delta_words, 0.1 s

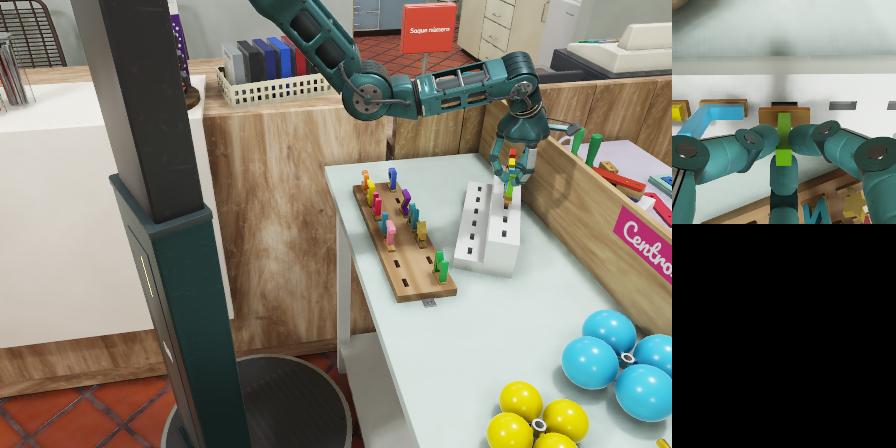R 370 520 934, 0 100 0, -74 0 -67, 8, tips 0 -13 152, 11 6 152, -11 6 151. Base. Camera 677, 0 56 83, 100 1 0

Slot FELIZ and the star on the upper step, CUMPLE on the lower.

R down 3 near 1 tipright 1 close 8t500506497i493494495m505497497 B500500500
